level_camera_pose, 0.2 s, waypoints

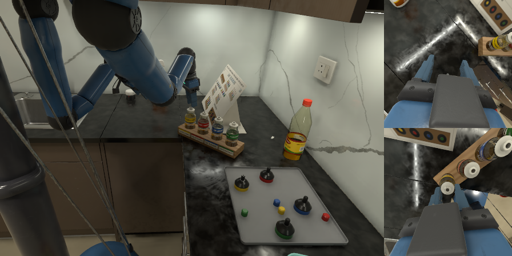R 21 439 1054, 16 98 7, 42 -1 -91, 34. L -230 431 1118, 44 79 42, 70 0 -72, 66. Base. Camera 616, 2 48 88, 100 -5 0
R505610514516598507542499409034 L443608529544579542570500428066 B500500500

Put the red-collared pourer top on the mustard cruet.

R512605506514599506546499411034
